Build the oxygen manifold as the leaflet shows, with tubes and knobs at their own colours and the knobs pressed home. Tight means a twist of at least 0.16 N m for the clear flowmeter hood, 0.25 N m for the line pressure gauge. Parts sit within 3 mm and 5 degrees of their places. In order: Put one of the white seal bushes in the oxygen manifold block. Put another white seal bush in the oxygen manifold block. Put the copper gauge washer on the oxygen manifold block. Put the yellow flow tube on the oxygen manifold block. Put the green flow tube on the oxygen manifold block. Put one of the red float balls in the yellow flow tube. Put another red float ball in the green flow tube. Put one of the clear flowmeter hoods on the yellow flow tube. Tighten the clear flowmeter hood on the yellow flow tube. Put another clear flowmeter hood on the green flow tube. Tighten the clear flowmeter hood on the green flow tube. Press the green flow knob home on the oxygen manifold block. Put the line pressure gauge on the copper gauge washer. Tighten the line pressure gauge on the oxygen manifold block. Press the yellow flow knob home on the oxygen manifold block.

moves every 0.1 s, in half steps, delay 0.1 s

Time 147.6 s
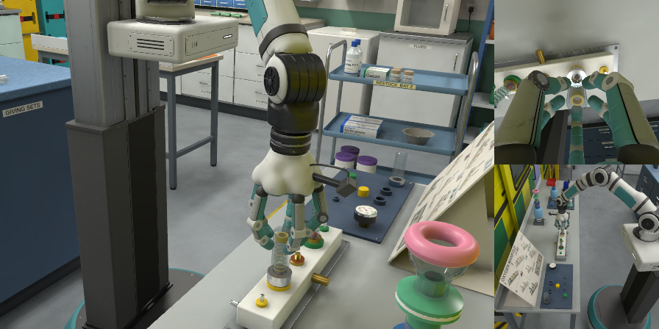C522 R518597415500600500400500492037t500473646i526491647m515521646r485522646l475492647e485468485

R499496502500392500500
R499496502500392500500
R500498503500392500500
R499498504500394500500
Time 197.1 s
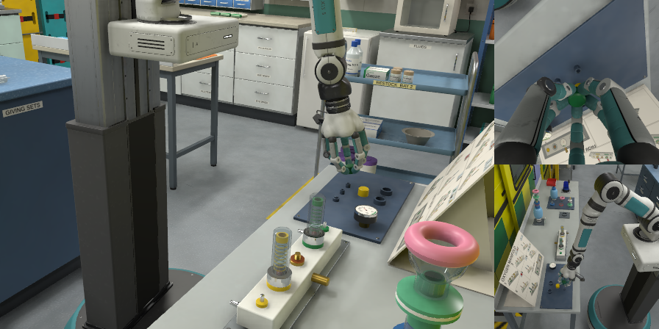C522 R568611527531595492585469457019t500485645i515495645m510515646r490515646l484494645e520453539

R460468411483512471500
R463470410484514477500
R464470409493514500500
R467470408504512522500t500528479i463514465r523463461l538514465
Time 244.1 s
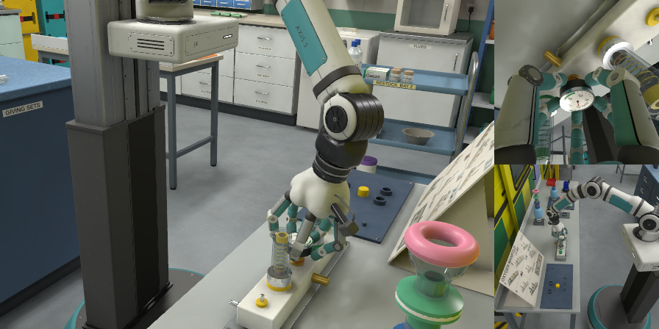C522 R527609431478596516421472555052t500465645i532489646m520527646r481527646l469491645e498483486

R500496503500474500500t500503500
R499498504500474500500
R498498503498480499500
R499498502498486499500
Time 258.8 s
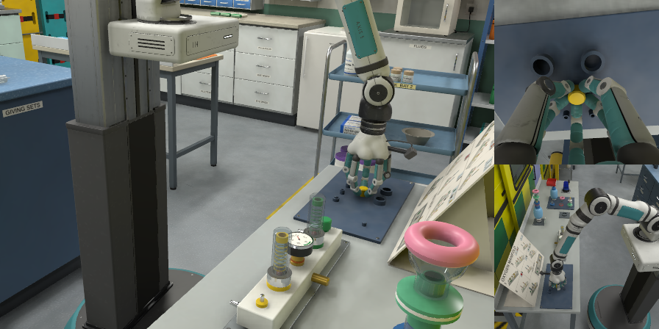C522 R578623523500600500400500496024t500480647i519494648m511516648r488516647l482494648e530471536

Rt500531479i461513466m475466466r523467467l537512467
Rt500531478i461513465m475465464r524467466l538512466
Rt500525484i467510474m479471473r519472476l531510476
Rt500523485i469509476m481472475r518474478l529510478
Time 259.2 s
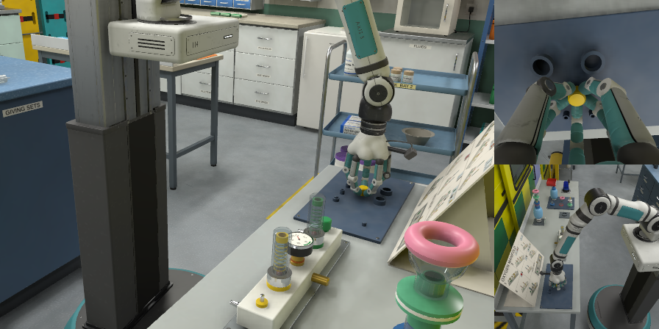C522 R578623523499600500400499496019t500483646i517496646m510514647r490515645l484494646e530471536

hold
Rl529511478
hold
hold
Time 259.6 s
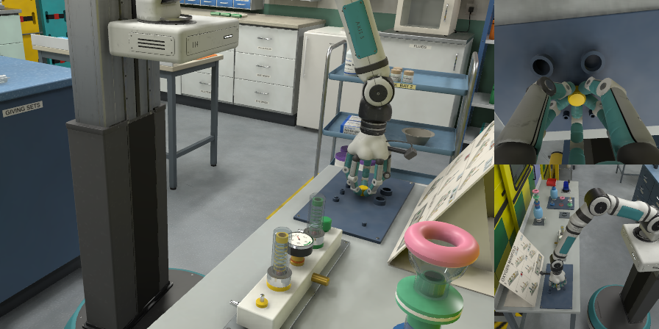C522 R578623523499600500400499496019t500483646i517495646m510514647r490515646l484495646e530471536

hold
R497498498
R498498496
hold
hold
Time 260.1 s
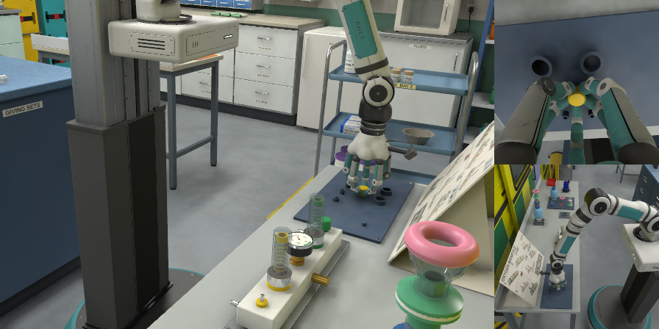C522 R578623523500600500400500496019t500483646i517495646m510514647r490515646l484495646e530471536

hold
R493474495498498489500
R489450488493494478500
R476432468490492473500
R466432451488492472500i468508476r517473478
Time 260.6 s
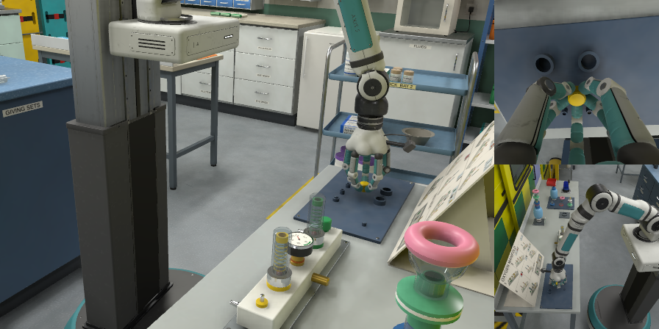C522 R577618521507600498400507493019t500483646i517495646m510514647r490515646l484495646e527465536

R470448452489496478500
R480470466492498487500t500525483i467509474m480470473r518472476l530512475
R486482475494498491500t500524484i467509475m480471474r518473477l530512476
R486484478494498491500t500523485i468508476m481472475r517473478l529511477
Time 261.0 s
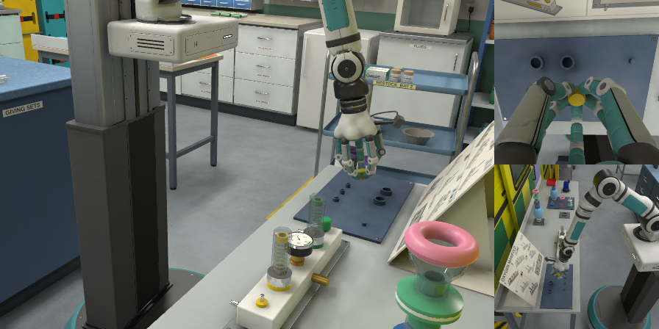C522 R572607513523597491403522488019t500483646i517495646m510514647r490514646l484495646e518454532

R483484479494498491500
R481482475493498493500
R480480469491498491500
R468474451486498485500
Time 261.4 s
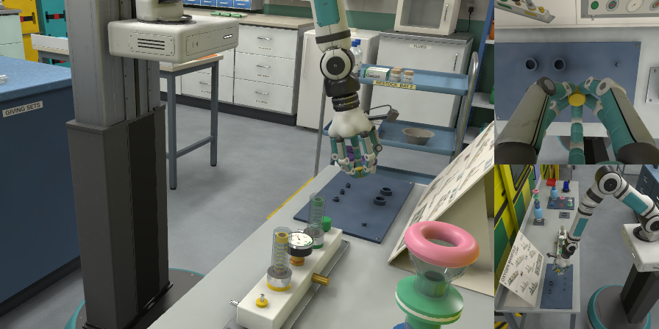C522 R569604508530595488405528486019t500483646i517495646m510514647r490515646l484495646e515450530

R454464426478496479500
R446458413470496477500
R444462409469498478500t500525483i467509474m479471472r517472476l531511475
R445466408472498488500t501528481i463510469m477468468r519469472l534512471
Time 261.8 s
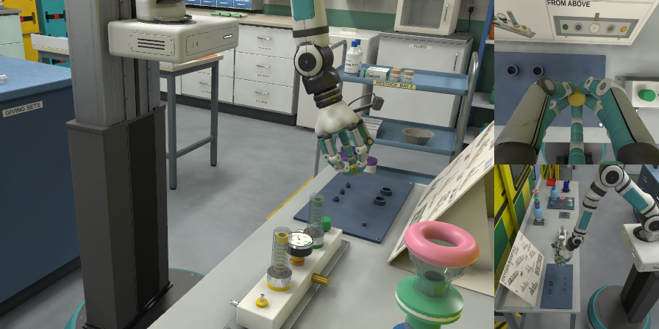C522 R562597493543587475410538478019t500483646i517495646m510514647r490515646l484495646e508445524

R448468407475498497500t501530477i460511464m476465463r521466467l537513466
R448470407479498505500t501532476i459512462m475464461r523465465l538514464
R445472408483500510500
R445474408484500513500t501527481i463510469m478468468r520469472l534513471
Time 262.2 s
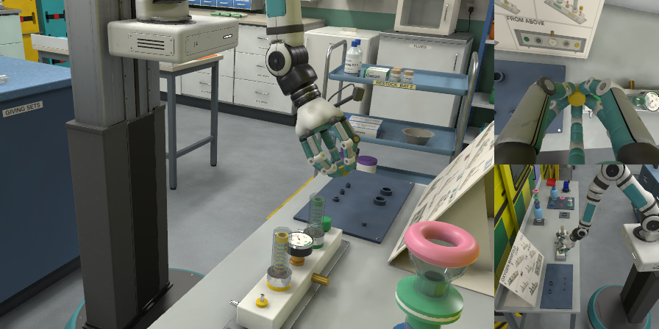C522 R550590473547579460412537469019t500483646i516495646m510514647r490514646l484495645e499443516

R446476406485500514500t501523485i469508476m481472475r516473479l529511478
R447478404493500517500t501526482i465509472m479469470r518470474l532512473
R446480403501498523500t501524484i467508474m480470473r517471476l531512475
R446482403510498527500t501527481i463510470m478467468r520468472l534513471
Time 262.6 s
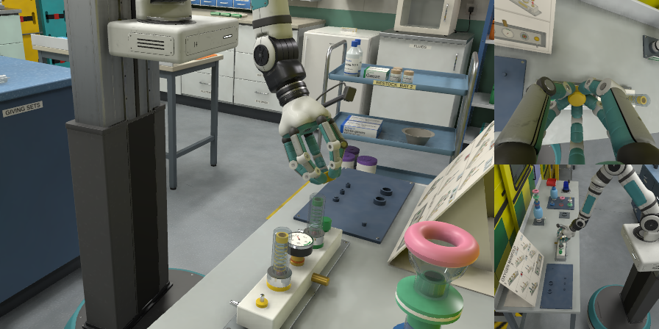C522 R539585452539579453409525466019t500483646i517495646m510514647r490515646l484495646e490441510

R446484403515498530500t501530478i460511465m476465463r522466467l537514466
R447488402521496529500t501531476i459511462m475464460r522465464l538514463
R447492402525494527500r522465465l538514464
R441496400526494526500t501531477
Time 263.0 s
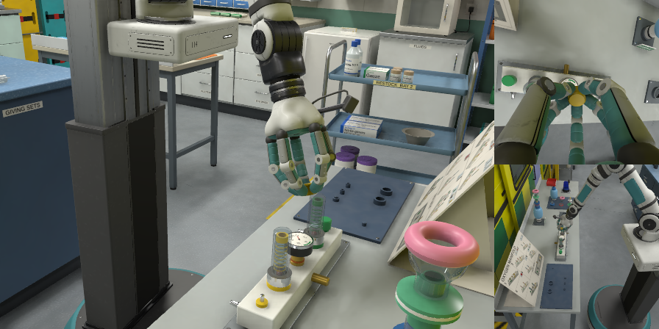C522 R528582431522590464407509465019t500483646i516495646m510514647r490514646l484495645e483442503

R442502401527494524500
R450512411529494521500
R456520420529494518500t501529478i461510465m476465463r521466467l536513467
R468528441525494513500t501525483i465509472m479469471r518470475l532512474
